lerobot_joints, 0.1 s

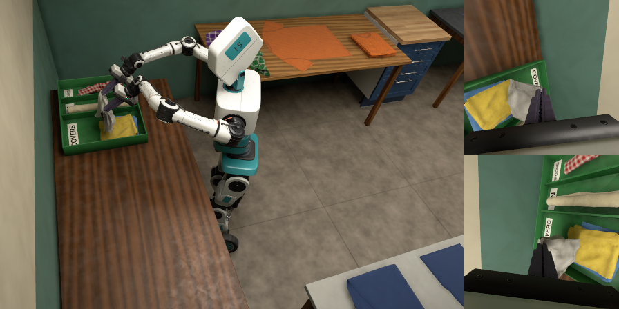R joints 99 26 -103 66 87 -42 -67, 749 -109 266, 65 31 -70, -65 -25 -72, 2. L joints 107 2 -113 68 67 -65 3, 701 16 268, 72 11 -68, 65 25 72, 3. Torso joints 396. Base. Camera 142 1423 1606, -6 -67 -74, -99 -5 12
{"right_j1.pos": 99.4, "right_j2.pos": 25.9, "right_j3.pos": -102.6, "right_j4.pos": 65.6, "right_j5.pos": 86.8, "right_j6.pos": -41.7, "right_j7.pos": -67.1, "right_grip.pos": 2, "left_j1.pos": 107.0, "left_j2.pos": 1.9, "left_j3.pos": -112.9, "left_j4.pos": 67.5, "left_j5.pos": 66.7, "left_j6.pos": -65.0, "left_j7.pos": 3.0, "left_grip.pos": 2, "t1.pos": 395.9, "forward.pos": 0.0, "left.pos": 0.0, "turn_left.pos": 0.0}

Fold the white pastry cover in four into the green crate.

{"right_j1.pos": 96.2, "right_j2.pos": 23.5, "right_j3.pos": -100.8, "right_j4.pos": 58.7, "right_j5.pos": 88.2, "right_j6.pos": -37.5, "right_j7.pos": -73.8, "right_grip.pos": 0, "left_j1.pos": 104.8, "left_j2.pos": -1.8, "left_j3.pos": -114.6, "left_j4.pos": 60.6, "left_j5.pos": 64.4, "left_j6.pos": -62.9, "left_j7.pos": 3.0, "left_grip.pos": 0, "t1.pos": 394.7, "forward.pos": 0.0, "left.pos": 0.1, "turn_left.pos": 0.0}
